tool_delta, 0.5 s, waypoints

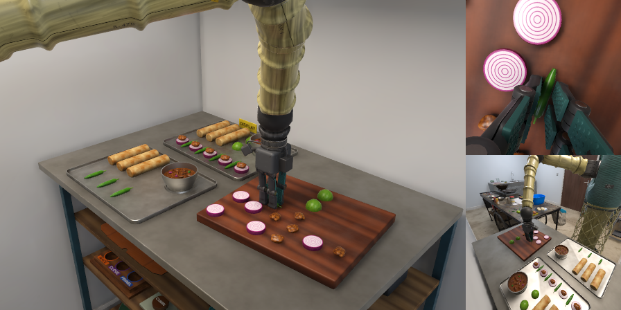R 98 594 982, 0 100 0, 66 0 75, 16. Base. Camera 639, 0 43 90, 100 0 0

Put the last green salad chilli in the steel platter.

R500500499500500500494 B500500500
